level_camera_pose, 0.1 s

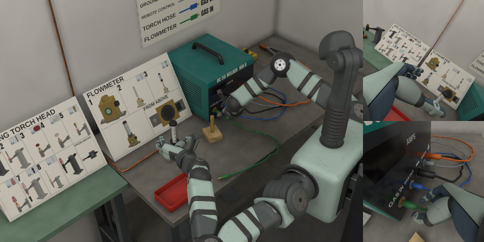R 103 1262 1526, -61 68 41, 74 31 60, 14, tips 12 21 104, 13 58 105, 5 36 62, -8 34 55. L -77 1026 1128, 15 23 96, 98 -13 -12, 81, tips 13 10 103, 18 -89 104, 3 -89 105, -11 -90 102. Base. Camera 1322, -4 65 76, 100 6 0
R526816631439568541574531560014t500500500i500500500m500500500r500500500 L481757532515523596598487488081t500500500i500500500m500500500r500500500 B500500500

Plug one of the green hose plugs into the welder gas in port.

R526816631438568540574531560007t501505500i500496500m500500499 L481757532515523596598488487081
